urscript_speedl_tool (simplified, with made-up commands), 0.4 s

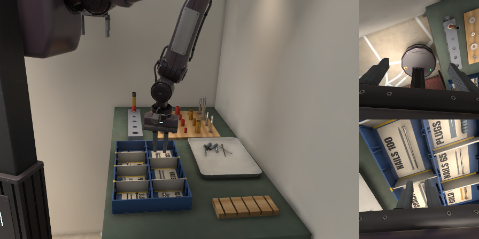R -37 485 927, -1 100 0, -100 -1 6, 21. L -369 175 1408, 0 100 0, 97 0 -24, 110. Base. Camera 571, 2 37 93, 100 -6 0

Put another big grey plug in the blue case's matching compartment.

right: speedl(in_tool([-0.209, -0.186, 0.001, 0.01, 0.01, 0.43]), a=5)
right: rq_move(205)
left: speedl(in_tool([-0.001, 0.000, 0.000, 0.00, 0.00, 0.00]), a=5)
left: rq_move(0)
set_base([0.000, 0.000, 0.000])
